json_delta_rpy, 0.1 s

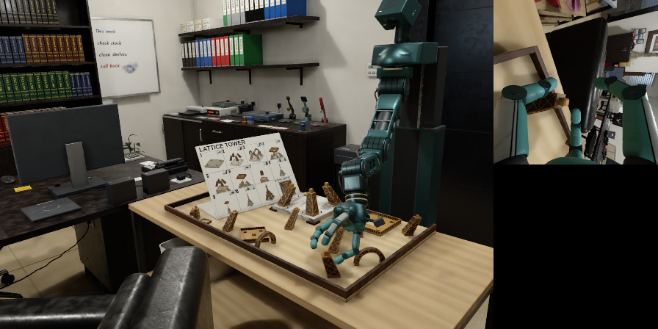R 785 200 114, 87 -6 -50, 35 -65 68, 67, tips 0 -42 152, 36 21 153, -36 21 153. Base. Camera 1526 736 594, -64 -72 -26, -74 67 -4

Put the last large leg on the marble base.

{"arm": {"position": {"x": -5.5, "y": -0.3, "z": -9.0}}}
